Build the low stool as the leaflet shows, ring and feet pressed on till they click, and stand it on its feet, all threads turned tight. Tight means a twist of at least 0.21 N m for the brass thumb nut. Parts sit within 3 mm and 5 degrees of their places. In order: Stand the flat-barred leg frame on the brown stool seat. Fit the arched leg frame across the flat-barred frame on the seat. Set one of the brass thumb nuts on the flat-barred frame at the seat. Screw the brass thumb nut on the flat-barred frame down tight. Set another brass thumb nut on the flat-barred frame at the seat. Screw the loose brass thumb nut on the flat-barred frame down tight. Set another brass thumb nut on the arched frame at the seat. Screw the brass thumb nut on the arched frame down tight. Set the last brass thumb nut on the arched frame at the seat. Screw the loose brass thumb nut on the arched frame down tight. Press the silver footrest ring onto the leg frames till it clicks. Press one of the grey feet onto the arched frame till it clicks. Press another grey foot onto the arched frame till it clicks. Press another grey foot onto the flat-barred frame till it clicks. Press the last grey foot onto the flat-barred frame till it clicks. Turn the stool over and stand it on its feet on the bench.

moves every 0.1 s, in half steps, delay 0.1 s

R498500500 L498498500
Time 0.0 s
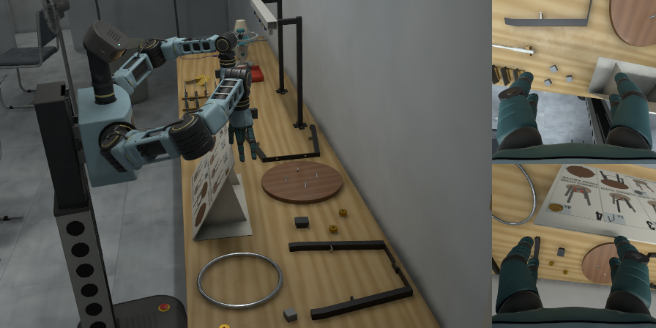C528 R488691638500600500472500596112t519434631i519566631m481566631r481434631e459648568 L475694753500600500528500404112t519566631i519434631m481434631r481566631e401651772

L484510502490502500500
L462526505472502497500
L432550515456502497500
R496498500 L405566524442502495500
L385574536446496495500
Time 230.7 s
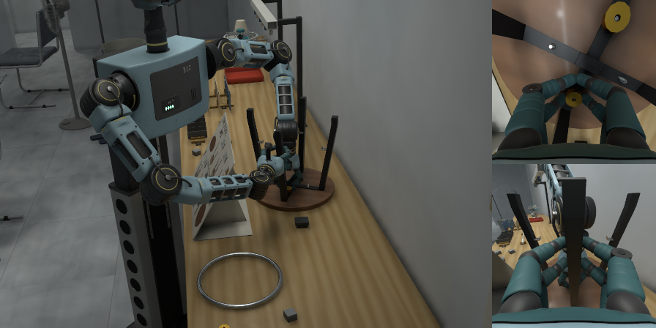C528 R518707658534500594594500466015t519485631i519516630m481516630r481484630e435683570 L525750682500600510600500496000t519509628i519496626m481482631r481518631e518649737

L517498488498656499500
L513498482498658499500i500491503m500503499r500497499
L509498482501652498500t500503501i500493502m500502499r500499500
L503498490501580498500t500503501i500494502m500500499r500501500
L497498500501486498500i500495501
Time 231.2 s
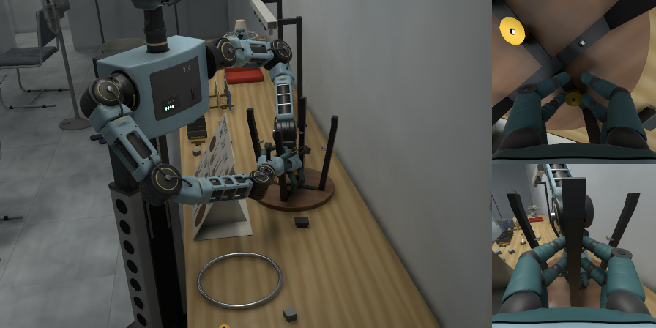C528 R518707658534500594594500466015t519485631i519516630m481516630r481484630e435683570 L529750680508600504545500411016t519517630i519485630m481480631r481519631e518648737

L490498510500404500500e504498498
L485498516500362500500t500501500m500501500
L482498514500348500500
L479498512500348500500
R497498500 L478498506501352498500m500502500
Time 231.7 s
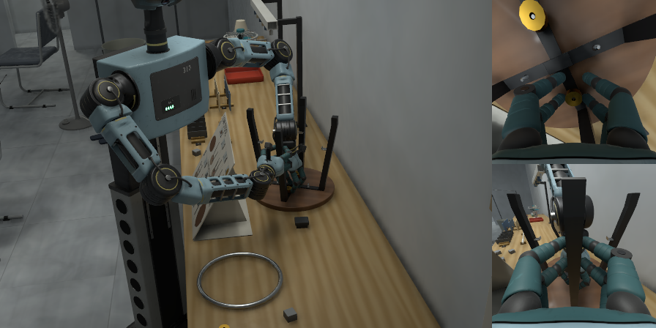C528 R518707658534500594594500466015t519485631i519516630m481516630r481484630e435683570 L528750681506600507580500440023t519519631i519480631m481479631r481521631e519648737

L478498503501358498500t500496500i500503500m500504500r500496500
L478500499500370500500t500495500i500504500m500501500r500495500
L481500496500382500500i500504500r500499500
L485500496500414500500t500499499i500503499m500506498r500495498
L490498497502450501500t500496498i500508497m500513496r500488496
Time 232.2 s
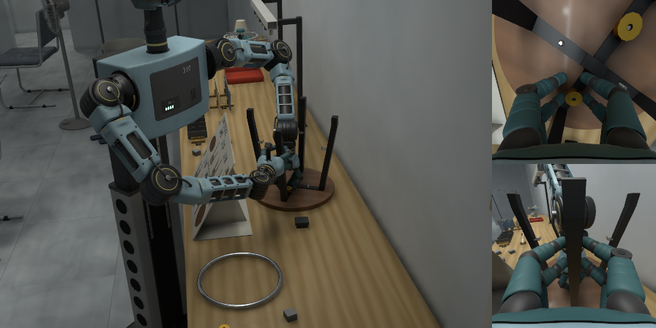C528 R518707658534500594594500466015t519485631i519516630m481516630r481484630e435683570 L524750682498600509595499530016t519515631i519483631m481479632r481520632e518649737

L494498498500478500500t500491496i500514494m500519493r500481493
Lt500490496i500515494m500521492r500479492
L498498499500498500500
Lt500497499i500505498
Lt500502500i500498500m500513495r500487495
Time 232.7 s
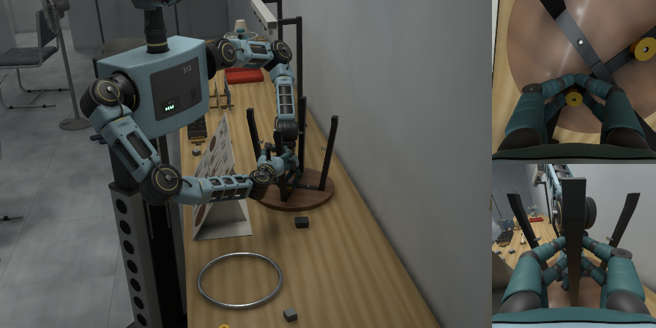C528 R518707658534500594594500466015t519485631i519516630m481516630r481484630e435683570 L523750681495600509586500551000t519508628i519495626m481482631r481519631e518649737

Lt500507502i500490503m500504498r500495498
L500498500500518500500
L506500505498564499500t500502501i500497502m500510497r500490497
L514500505497610500500t500494498i500508497m500518493r500482493
L518498503497642500500t500491497i500513495m500521492r500479492
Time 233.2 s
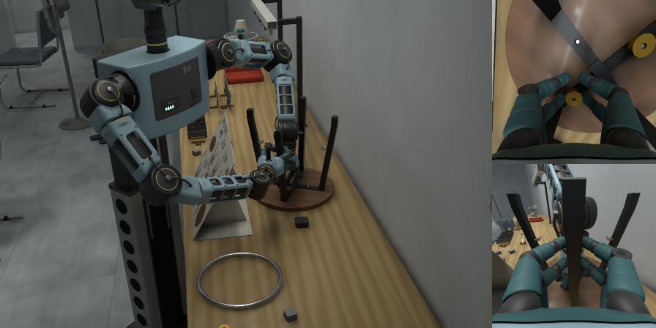C528 R518707658534500594594500466015t519485631i519516630m481516630r481484630e435683570 L523750682496600509591500542010t519514629i519487629m481481631r481520631e518649737

L520498500500654500500t500493497r500480492
L519498494501658498500i500506497m500520492
L517498490501658498500t500502501i500498501m500513496r500487496
L515498486500652500500t500507503i500490504m500505499r500496499
L511498486500640500500t500507503
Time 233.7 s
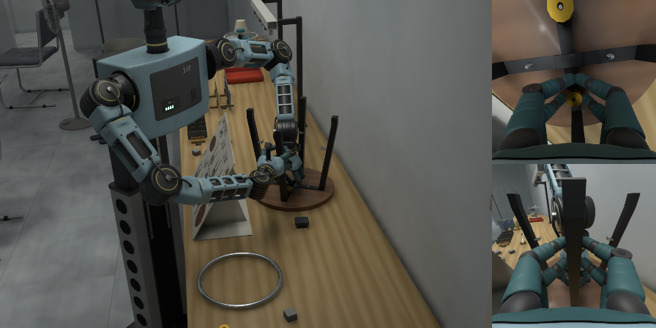C528 R518707658534500594594500466015t519485631i519516630m481516630r481484630e435683570 L527750681505600508583500445000t519508628i519495626m481481631r481519631e518649737

L506498485500624500500t500507502i500490503m500503499r500497499
Lt500506501i500492502m500501500r500499500
L497498500498500499500t500505501i500494501m500500499r500500499
L493498510498424499500r500500499
L488500516500372500500e502500497
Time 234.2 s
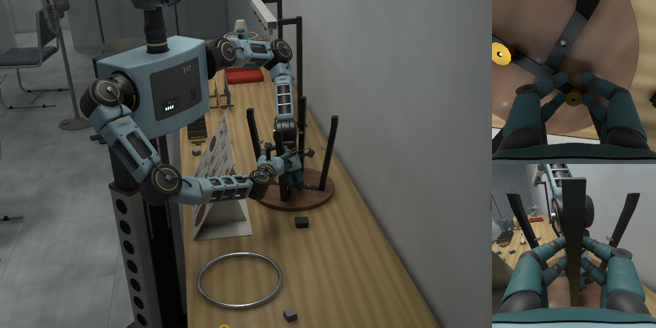C528 R518707658534500594594500466015t519485631i519516630m481516630r481484630e435683570 L529750679508600503528500404019t519518631i519483631m481480631r481520631e518648737

L485498516500352500500m500501500r500499500e504500495
L480498513501346498500
L478498509501346498500
L476498505502346501500m500502500
L474500501500344500500t500495500i500504500m500501500r500495500
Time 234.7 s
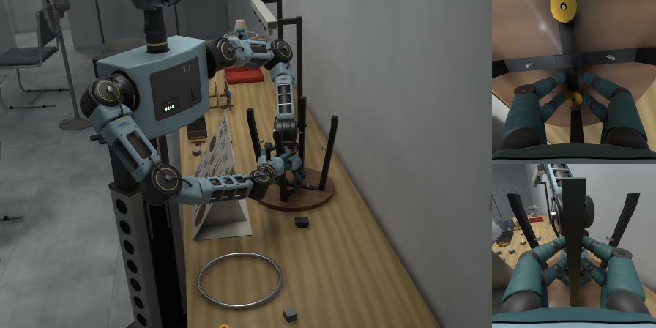C528 R518707658534500594594500466015t519485631i519516630m481516630r481484630e435683570 L526750682503600509594500467022t519519631i519481631m481479631r481520631e519648737

L475500496500342500500m500500499
L479500494500378500500t500498499i500503499m500505499r500495499
L492498497500466500500t500496497i500508497m500512496r500490496
L504498501500558500500t500492496i500514494m500519494r500483493
L515498504500620500500t500491496i500515493m500520492r500481492
